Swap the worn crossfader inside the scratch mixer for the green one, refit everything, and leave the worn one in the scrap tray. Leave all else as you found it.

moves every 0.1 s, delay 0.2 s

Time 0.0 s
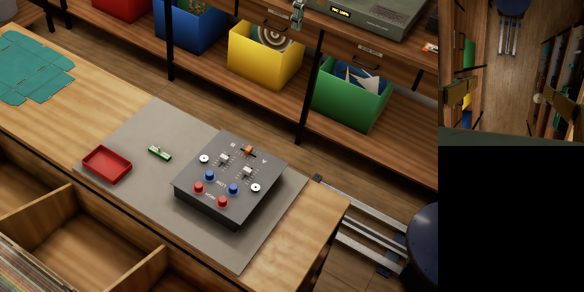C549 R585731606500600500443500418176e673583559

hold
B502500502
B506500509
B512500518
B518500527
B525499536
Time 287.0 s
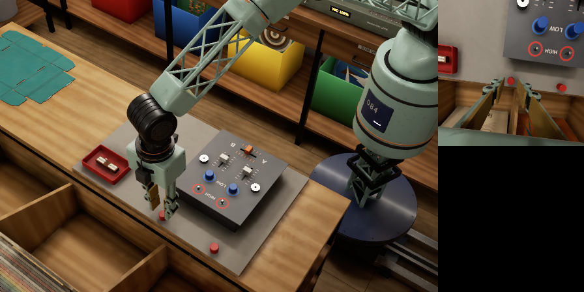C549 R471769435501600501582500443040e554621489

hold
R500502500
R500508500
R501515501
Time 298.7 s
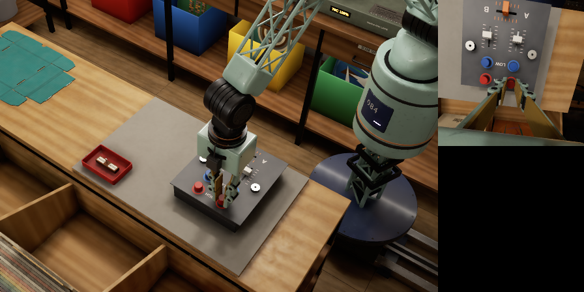C549 R511760438500600500582500443023e578594491

R500510500
R499512500
R500512500
R500512500
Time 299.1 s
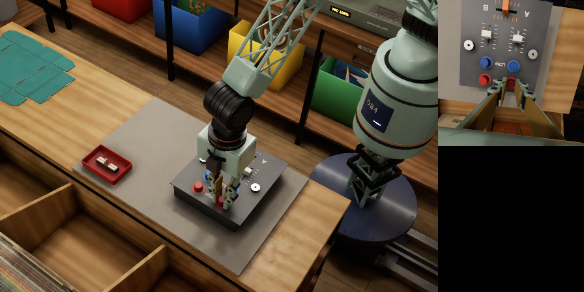C549 R511762438500600500582500443023e577595490

R500511500
R500506500
R500501500
R500500500
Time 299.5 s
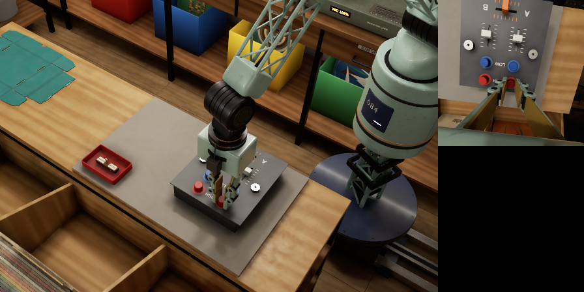C549 R511762438500600500582500443023e577594491

hold
hold
R500500500500500500513
hold
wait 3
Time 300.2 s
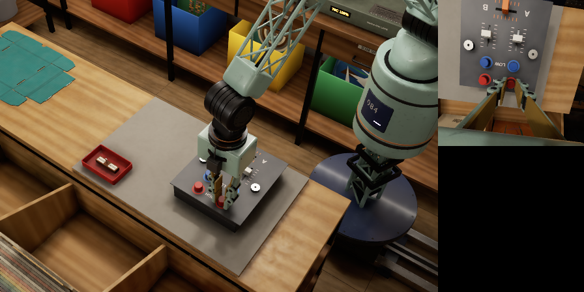C549 R511762438500600500582500443036e577594491

hold
R500492500
R500479500
R500464501
R500453501
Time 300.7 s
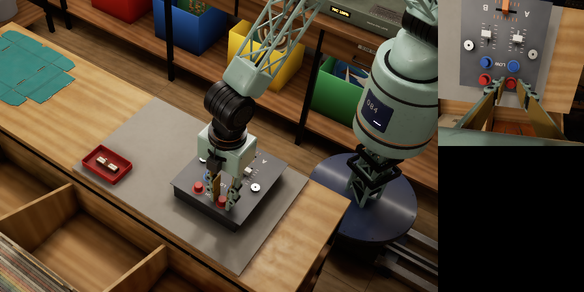C549 R511758438500600500582500443036e579592492

R502452509500500500540
R504458522500500500540
R506471536500500499540
R507486545501500499540
